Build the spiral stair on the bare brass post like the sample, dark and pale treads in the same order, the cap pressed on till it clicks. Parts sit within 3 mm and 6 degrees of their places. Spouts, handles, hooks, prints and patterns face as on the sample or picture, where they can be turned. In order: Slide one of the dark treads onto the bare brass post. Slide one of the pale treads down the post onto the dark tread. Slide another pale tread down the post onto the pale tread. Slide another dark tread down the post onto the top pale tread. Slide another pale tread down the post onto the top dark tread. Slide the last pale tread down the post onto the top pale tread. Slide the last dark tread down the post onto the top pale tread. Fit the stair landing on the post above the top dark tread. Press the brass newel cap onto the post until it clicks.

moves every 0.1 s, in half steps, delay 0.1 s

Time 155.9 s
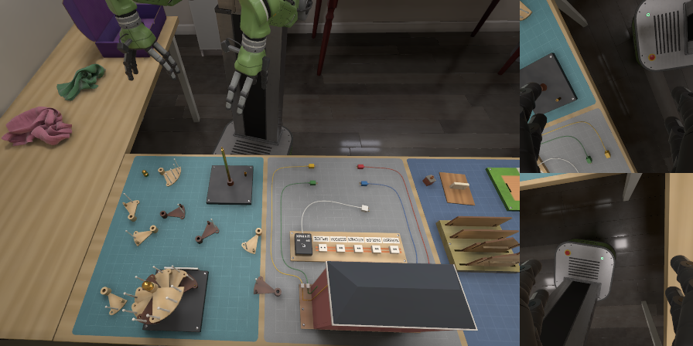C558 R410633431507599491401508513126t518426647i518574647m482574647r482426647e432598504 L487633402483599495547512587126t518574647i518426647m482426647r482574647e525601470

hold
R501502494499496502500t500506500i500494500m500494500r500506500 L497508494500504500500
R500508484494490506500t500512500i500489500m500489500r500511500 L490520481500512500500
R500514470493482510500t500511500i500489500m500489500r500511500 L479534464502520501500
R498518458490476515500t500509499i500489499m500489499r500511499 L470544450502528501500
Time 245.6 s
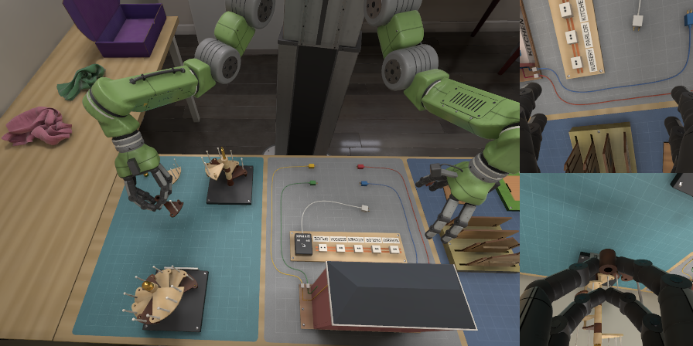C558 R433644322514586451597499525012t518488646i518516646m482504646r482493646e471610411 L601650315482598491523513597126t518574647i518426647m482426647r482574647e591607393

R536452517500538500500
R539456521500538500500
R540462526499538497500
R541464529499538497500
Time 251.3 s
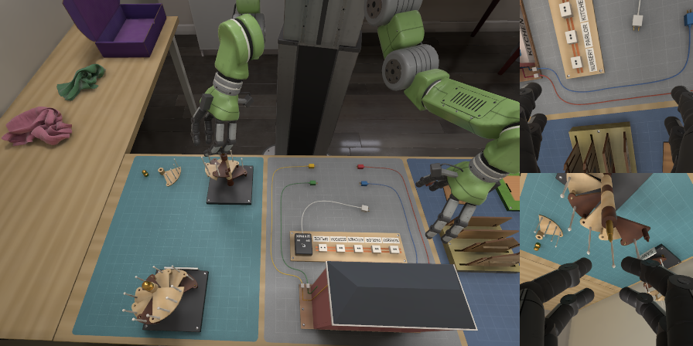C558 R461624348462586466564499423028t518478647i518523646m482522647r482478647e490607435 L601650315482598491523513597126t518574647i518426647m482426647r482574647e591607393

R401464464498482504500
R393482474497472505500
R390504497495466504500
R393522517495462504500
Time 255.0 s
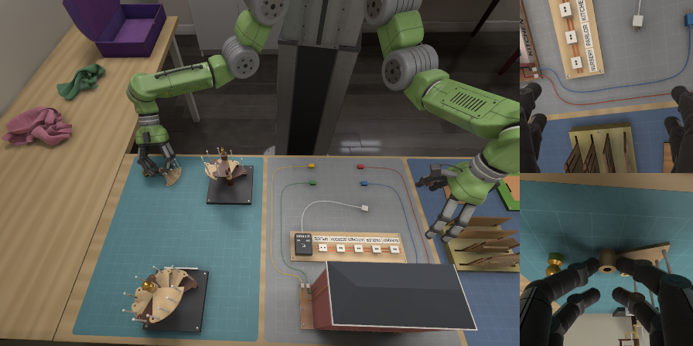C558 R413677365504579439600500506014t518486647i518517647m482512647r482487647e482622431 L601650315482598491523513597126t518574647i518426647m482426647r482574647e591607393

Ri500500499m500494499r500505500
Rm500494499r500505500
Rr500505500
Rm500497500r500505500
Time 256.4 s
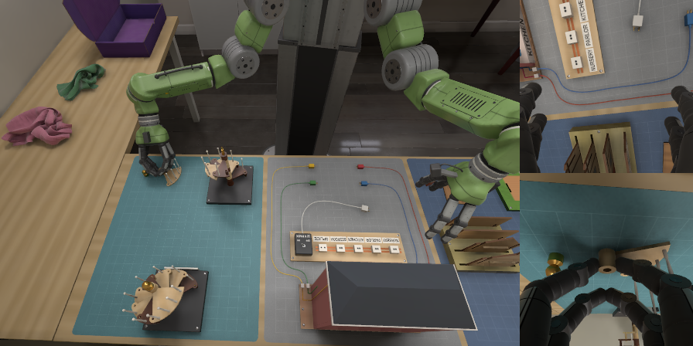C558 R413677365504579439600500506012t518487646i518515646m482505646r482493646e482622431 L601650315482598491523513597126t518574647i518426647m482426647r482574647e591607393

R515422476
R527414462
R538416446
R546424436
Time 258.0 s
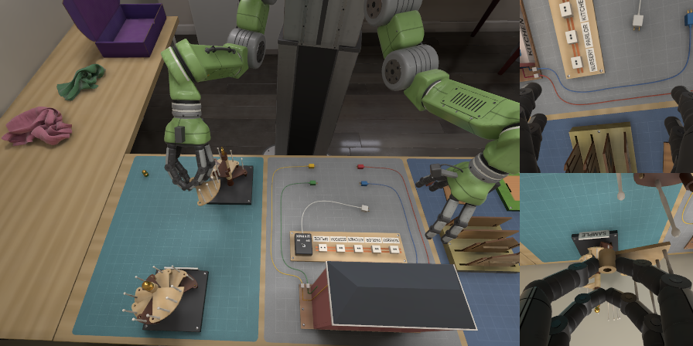C558 R460628326492578438599499486012t518487646i518515646m482505646r482493646e489612432 L601650315482598491523513597126t518574647i518426647m482426647r482574647e591607393

R557462576498510499500e517494569
R539476592499510497500e518494585
R518496592499508497500e519492590
R505514583499508497500e520496586 Le500500500
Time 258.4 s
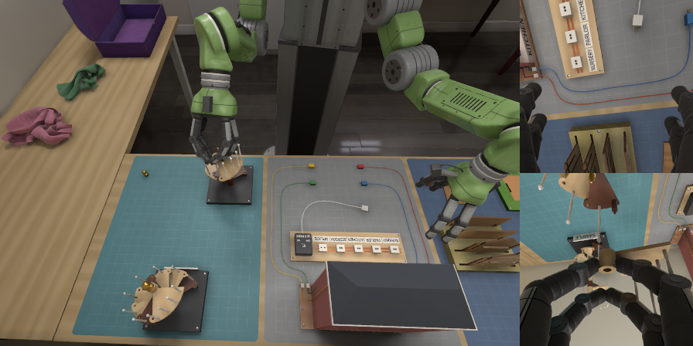C558 R471620341488577438598498479012t518487646i518515646m482505646r482493646e492611448 L601650315482598491523513597126t518574647i518426647m482426647r482574647e591607392

R495524559
R493524535
R494516515
R497506505
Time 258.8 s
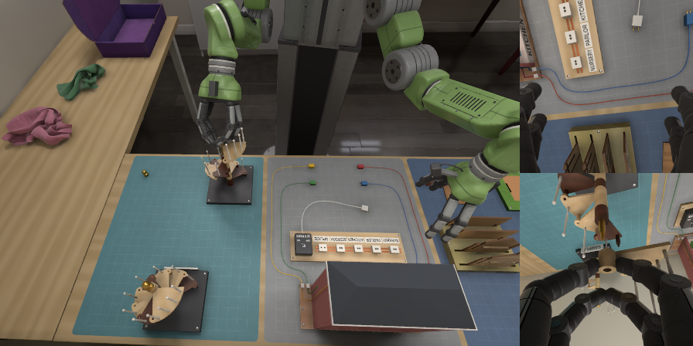C558 R471625352487577438597497476012t518487646i518515646m482505646r482493646e495611458 L601650315482598491523513597126t518574647i518426647m482426647r482574647e591607392

hold
hold
R499506502503504504500
R499514502503506506500
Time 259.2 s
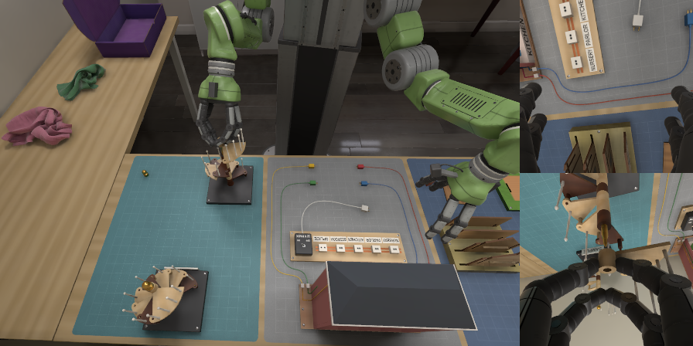C558 R470625352487577438597497476012t518487646i518515646m482505646r482493646e495611458 L601650315482598491523513597126t518574647i518426647m482426647r482574647e591607392

R499520502
R499522502
R499526502
R501530503
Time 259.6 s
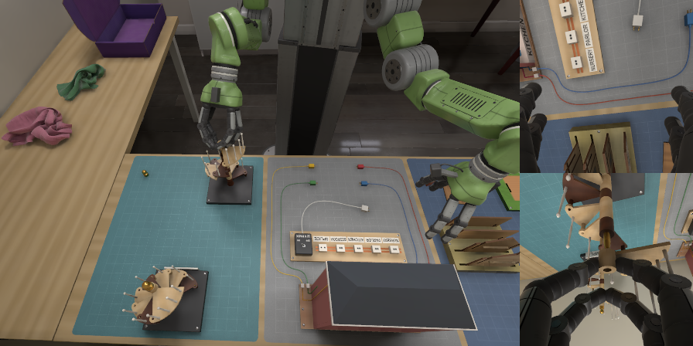C558 R470630352483578440596500474012t518487646i518515646m482505646r482493646e494612459 L601650315482598491523513597126t518574647i518426647m482426647r482574647e591607392

R501524503
R501518503
R499512502
R499510502
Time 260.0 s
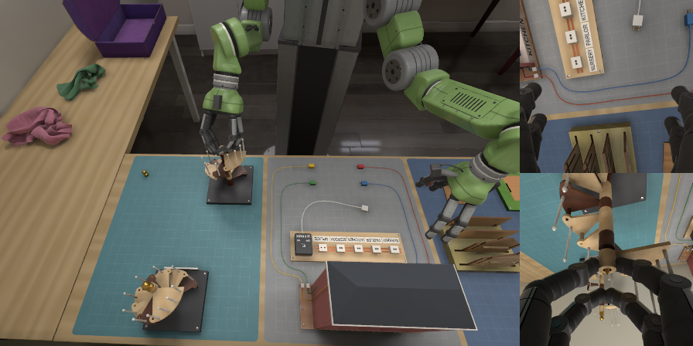C558 R470634352483578440596500474012t518487646i518515646m482505646r482493646e495612461 L601650315482598491523513597126t518574647i518426647m482426647r482574647e591607392

hold
hold
hold
Rt500505498i500494498m500494497r500506497
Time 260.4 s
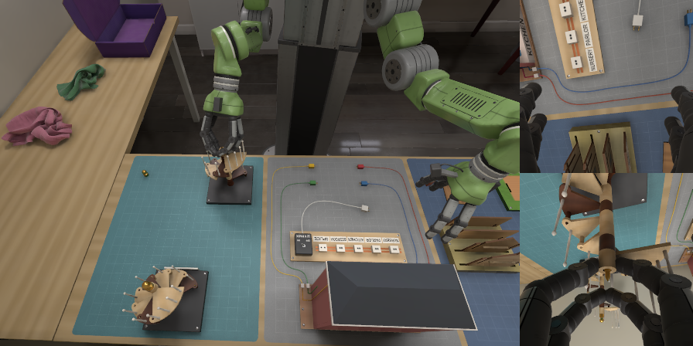C558 R470635352483578440596500474012t518487646i518515646m482505646r482493646e495612461 L601650315482598491523513597126t518574647i518426647m482426647r482574647e591607392

R499502502t501500500i500499500m500499500r500501500
Rt500499500i500501500m500501500r500499500
Rt500498500i500501500m500502500r500499500
Rt500498500i500502500m500502500r500498500
R499500502t500497500i500503500m500503500r500497500
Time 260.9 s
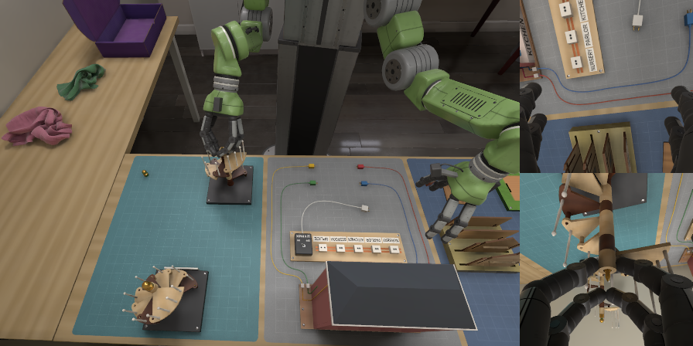C558 R470635352483578440596500474016t518485647i518517646m482507646r482491646e495613461 L601650315482598491523513597126t518574647i518426647m482426647r482574647e591607392

R498492499t500492500i500510500m500513500r500488500
R497480496t500494500i500512501m500514500r500488500
R494466490500502500500i500508500
R491458484502506501500i500501500r500495500
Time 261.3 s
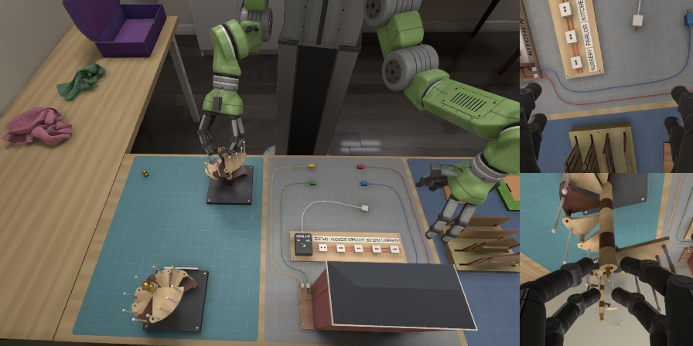C558 R470633351483578440596500473032t518478647i518526646m482518646r482481646e494612459 L601650315482598491523513597126t518574647i518426647m482426647r482574647e591607392

R480450469503508499500i500497500
R467444455504510497500i500495500
R448452440505514498500m500501500
R434466432505516498500
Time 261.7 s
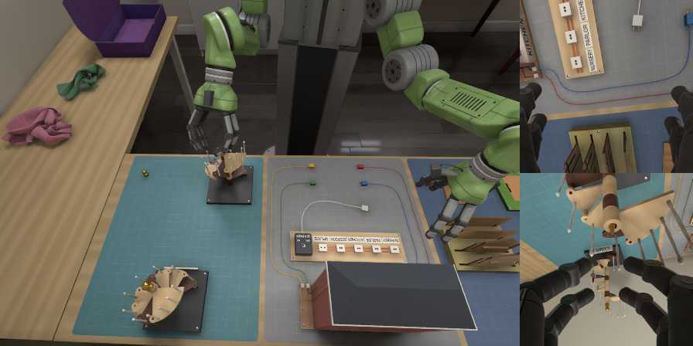C558 R465623344481579443595500468030t518478647i518524646m482521646r482478646e491611442 L601650315482598491523513597126t518574647i518426647m482426647r482574647e591607393

R420486434505516498500
R410504444505516498500
R403522465504516497500
R400534487504516497500
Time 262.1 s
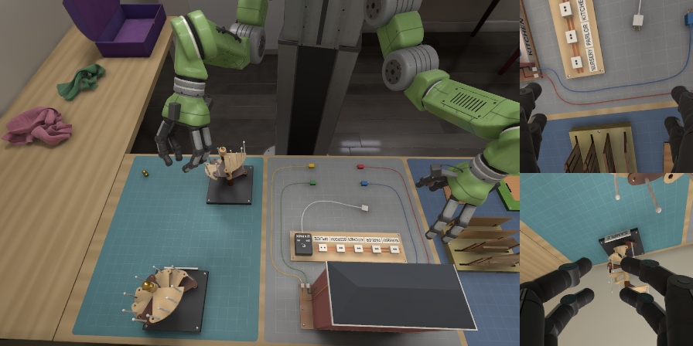C558 R448621331476582449590500457028t518478647i518522646m482522646r482478646e485609424 L601650315482598491523513597126t518574647i518426647m482426647r482574647e591607393

R405544512504516497500
R411550534505516498500
R420552552505516498500
R428552566505516498500
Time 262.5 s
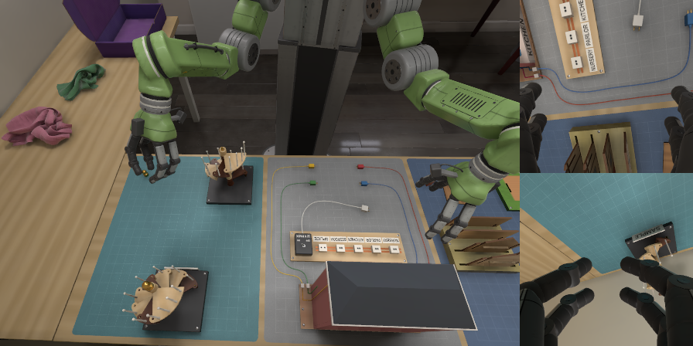C558 R429631334473585455585500447028t518478647i518522646m482522646r482478646e482611423 L601650315482598491523513597126t518574647i518426647m482426647r482574647e591607393

R437552578504516497500
R445550584504516497500
R452550585505516498500
R454552584505516498500
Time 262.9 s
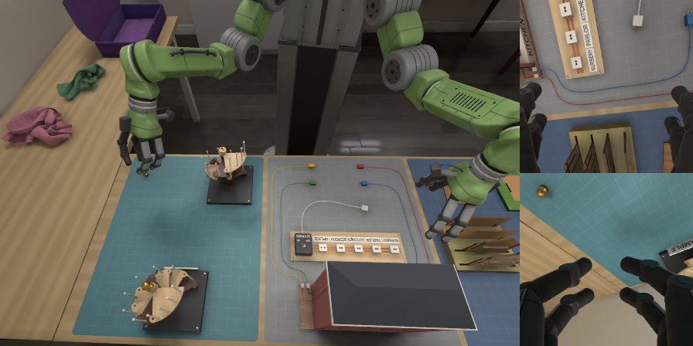C558 R416641350470587460579499439028t518478647i518522646m482522646r482478646e484613429 L601650315482598491523513597126t518574647i518426647m482426647r482574647e591607393

R455558583506516497500
R457562575505516496500
R462566554504514497500
R467568536504512497500
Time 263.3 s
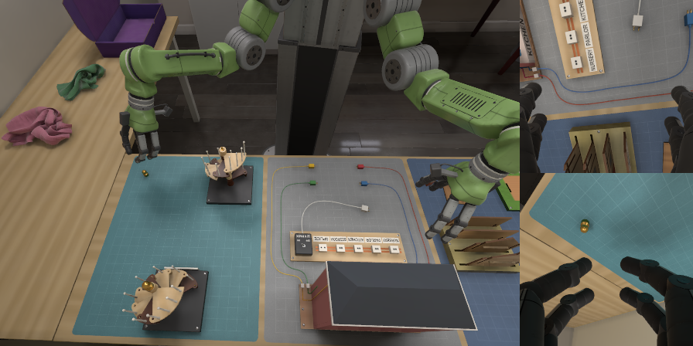C558 R407653366469589467572499430028t518478647i518522646m482522646r482478646e486616432 L601650315482598491523513597126t518574647i518426647m482426647r482574647e591607393

R475554516503508499500
R485538503
R492520498
hold
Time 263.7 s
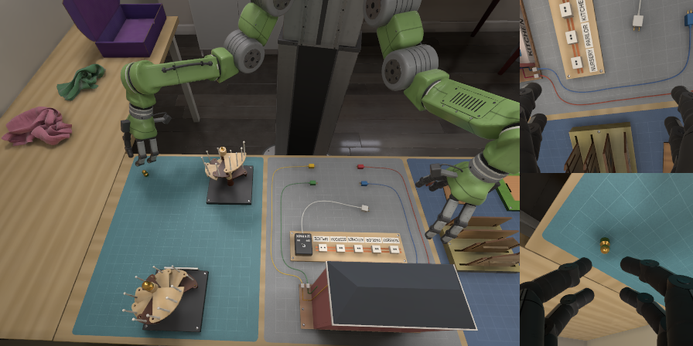C558 R402664369468590470569500427028t518478647i518522646m482522646r482478646e485618431 L601650315482598491523513597126t518574647i518426647m482426647r482574647e591607393

hold
hold
hold
R488536489
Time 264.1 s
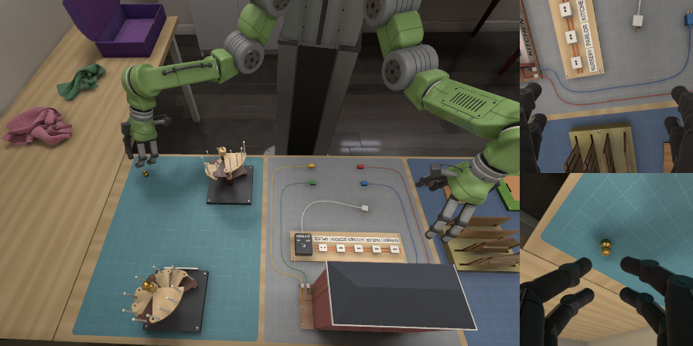C558 R402664368468590470568500427028t518478647i518522646m482522646r482478646e485618431 L601650315482598491523513597126t518574647i518426647m482426647r482574647e591607393

R476570478502502501500
R474576477
R480554482
R489528492500500500500
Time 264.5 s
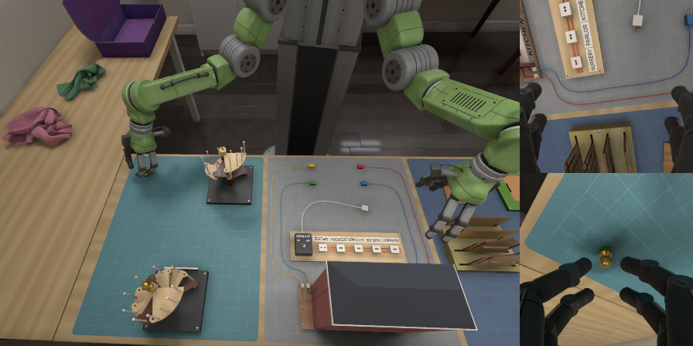C558 R398676364468590471568501427028t518478647i518522646m482522646r482478646e480620428 L601650315482598491523513597126t518574647i518426647m482426647r482574647e591607392

hold
R501498503
hold
Rt500503500i500498500m500498500r500502500
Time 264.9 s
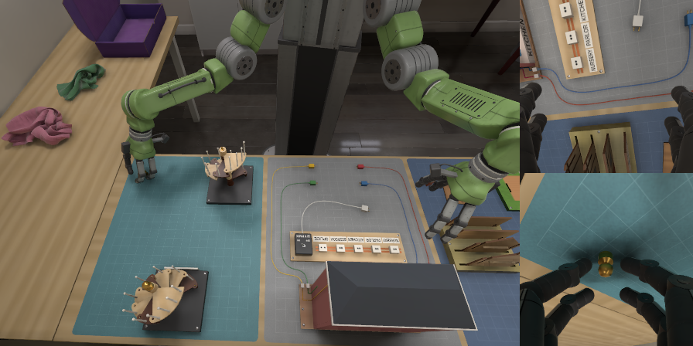C558 R397679364468590471568500427028t518478647i518522646m482522646r482478646e479620427 L601650315482598491523513597126t518574647i518426647m482426647r482574647e591607393

Rt500505500i500496500m500495500r500505500
Rt500505500
Rt500505500i500496500m500495500r500505500
Rt500505500i500496500m500495500r500505500
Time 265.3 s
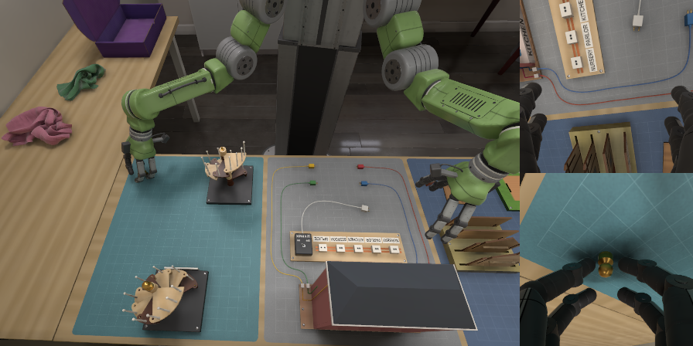C558 R397679363468590471568501427020t518483647i518519646m482518646r482482646e479620427 L601650315482598491523513597126t518574647i518426647m482426647r482574647e591607393

Rt500505500i500496500m500495500r500505500
Rt500505500i500496500m500495500r500505500
Rt500505500i500496500m500495500r500505500
Rt500500499i500501500m500495500r500505500
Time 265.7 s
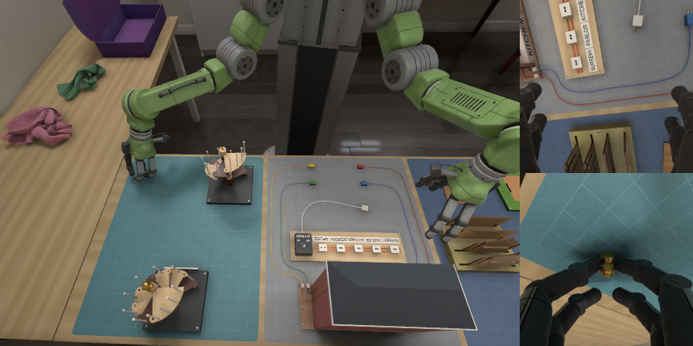C558 R397679364468590471568501427012t518488647i518516647m482513647r482488647e479620427 L601650315482598491523513597126t518574647i518426647m482426647r482574647e591607393

Rt500499499m500495500r500505500
Rm500495500r500505500
Rm500495500r500505500
Rt500509496i500487495m500489494r500511494
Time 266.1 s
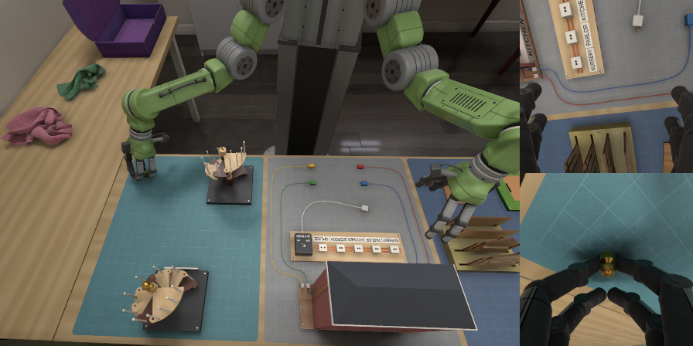C558 R397679364468590471568501427014t518487646i518517647m482507647r482493647e479620427 L601650315482598491523513597126t518574647i518426647m482426647r482574647e591607393

Rt500518492i500474488m500477486r500524486
Rt500524487i500465480m500468477r500532477
Ri500467482m500469479r500531479
hold
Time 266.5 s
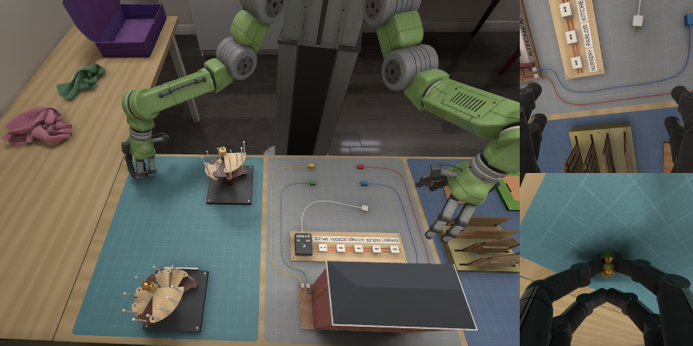C558 R397679364468590471568501427008t518490645i518514645m482505645r482495645e480620427 L601650315482598491523513597126t518574647i518426647m482426647r482574647e591607393

hold
R507474492
R515450481500502500500
R529428463498504499500
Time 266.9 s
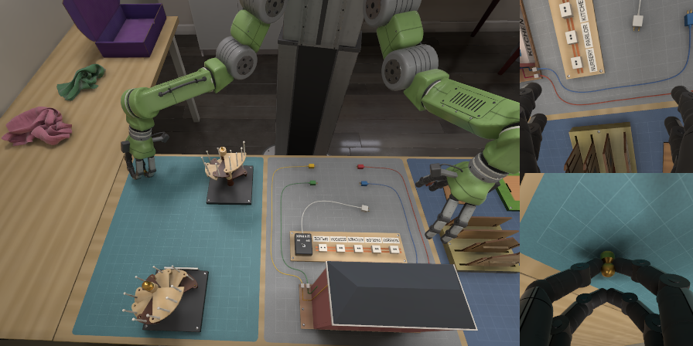C558 R398674362467590471568501426008t518490645i518514645m482505645r482495645e480619427 L601650315482598491523513597126t518574647i518426647m482426647r482574647e591607393

R542422452498506499500
R555418445500506500500
R563420447500506500500
R570424454498506499500
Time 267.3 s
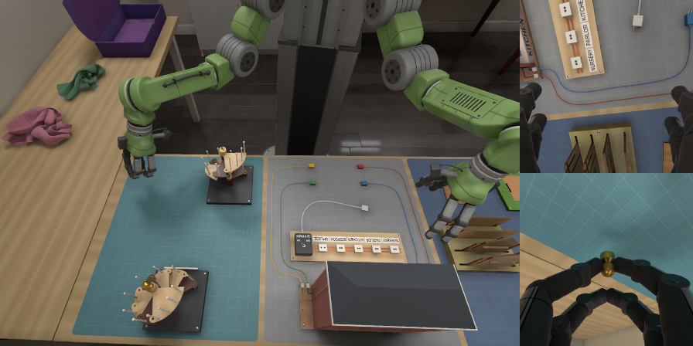C558 R408658351466590472564501423008t518490645i518514645m482505645r482495645e481615425 L601650315482598491523513597126t518574647i518426647m482426647r482574647e591607393

R576426461499506497500
R581430471501504498500
R587432479500504500500
R592434491498506499500
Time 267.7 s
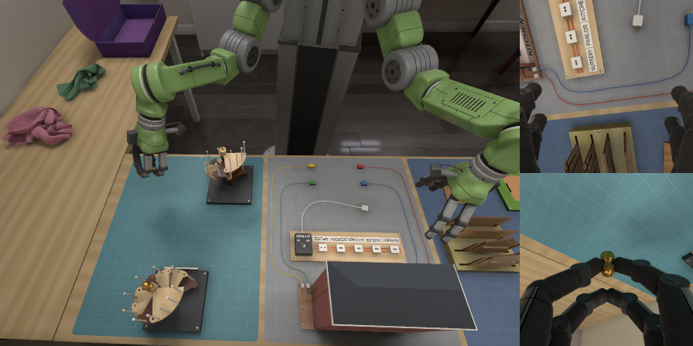C558 R425643344465590473561500421008t518490645i518514645m482505645r482495645e484611425 L601650315482598491523513597126t518574647i518426647m482426647r482574647e591607393

R594438499499506497500
R597442509499506497500
R599448519501506498500
R598456528501506498500
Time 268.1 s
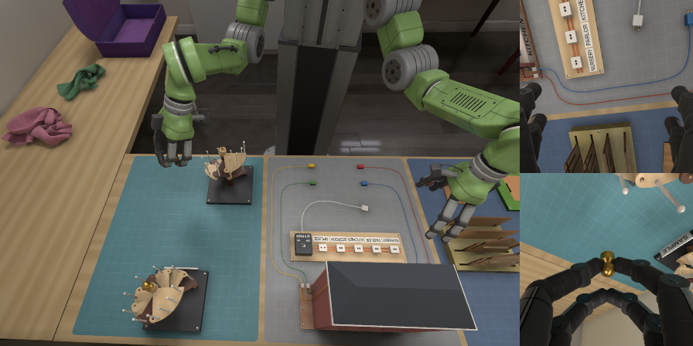C558 R444632346464590474558500418008t518490645i518514645m482505645r482495645e488607429 L601650315482598491523513597126t518574647i518426647m482426647r482574647e591607393

R598462533501506498500
R593474534
R581486530499504497500
R559498521
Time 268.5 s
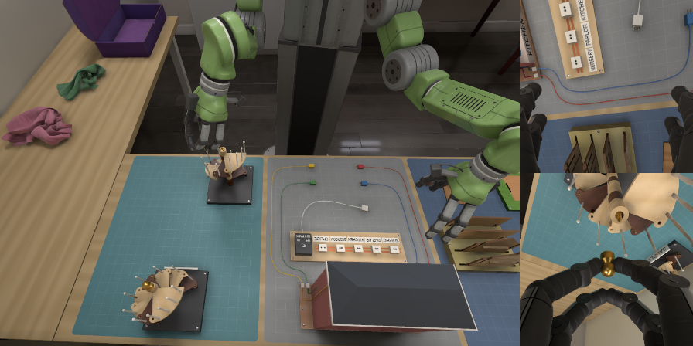C558 R463626352463590475555499416008t518490645i518514645m482505645r482495645e490603437 L601650315482598491523513597126t518574647i518426647m482426647r482574647e591607393

R538502509
R520504504
hold
hold
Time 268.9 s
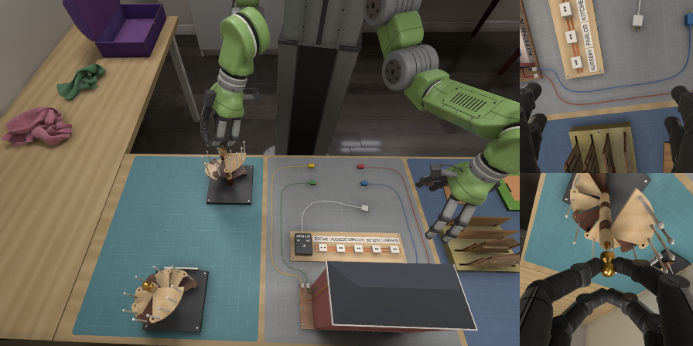C558 R468626353464590475554499416008t518490645i518514645m482505645r482495645e489602438 L601650315482598491523513597126t518574647i518426647m482426647r482574647e591607392

hold
R498506504
R498512504
R498514504
R499512502e500512504
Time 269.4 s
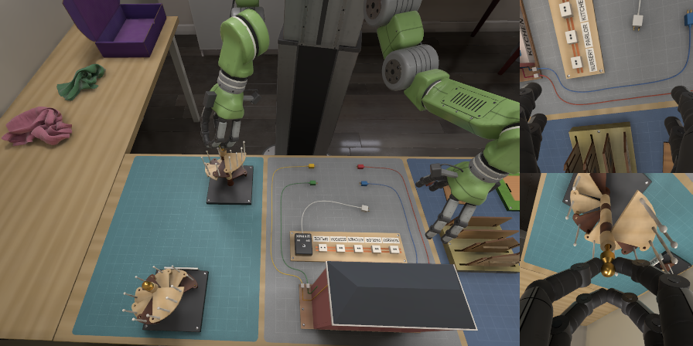C558 R468628353464590475554499416008t518490645i518514645m482505645r482495645e489603439 L601650315482598491523513597126t518574647i518426647m482426647r482574647e591607392

R499510502e501512503
R501510503
R501508503
R500508504
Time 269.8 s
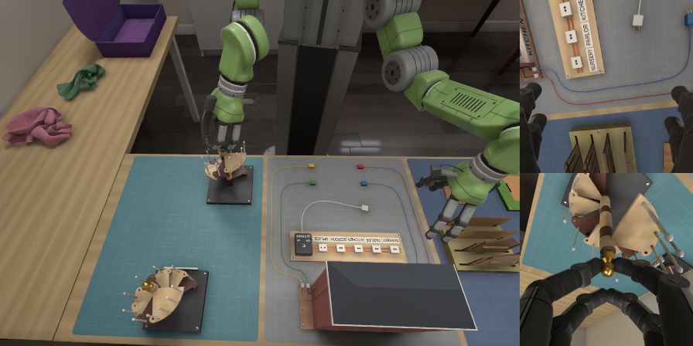C558 R468630353464590475554499416008t518490645i518514645m482505645r482495645e489605439 L601650315482598491523513597126t518574647i518426647m482426647r482574647e591607392

R498510504
R498514504
R499518502500500500500
R499520502
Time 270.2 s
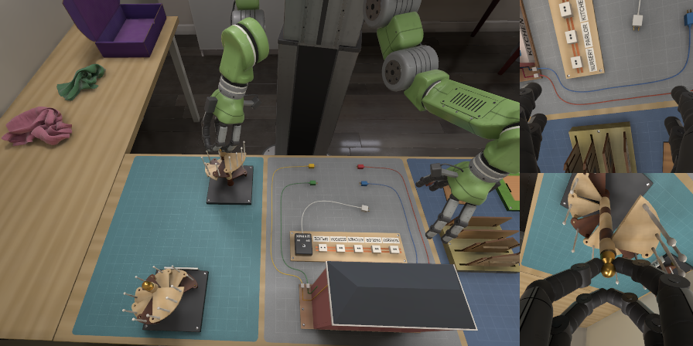C558 R468631353464590475554498416007t518491645i518514645m482505645r482495645e489605440 L601650315482598491523513597126t518574647i518426647m482426647r482574647e591607392

R499522502
hold
R499512502
R499504502
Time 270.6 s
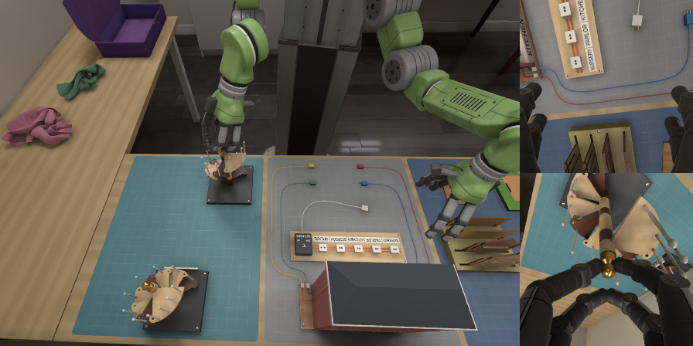C558 R468631353464590474554497416007t518491645i518514645m482505645r482495645e489605440 L601650315482598491523513597126t518574647i518426647m482426647r482574647e591607392

R499504502
hold
hold
Rt500517492i500475488m500476486r500524486
R499502502t500506498i500491497m500491496r500509496
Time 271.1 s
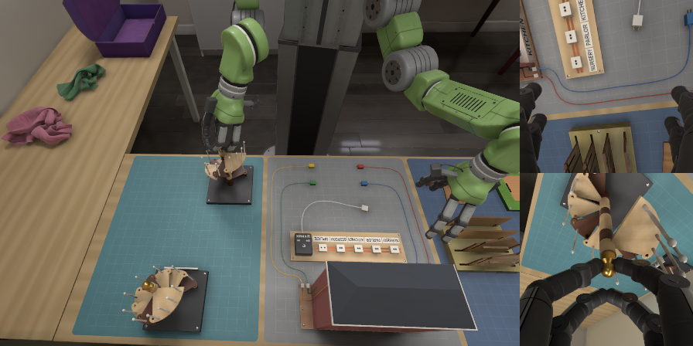C558 R468631353464590475554498416007t518490645i518514645m482505645r482495645e489605440 L601650315482598491523513597126t518574647i518426647m482426647r482574647e591607392

Rt500499500i500500501m500501500r500499500
Ri500501500m500501500r500499500
Rt500499500i500501500m500501500r500499500
Rt500498499i500502499m500502499r500498499
Rt500494500i500505500m500507500r500493500
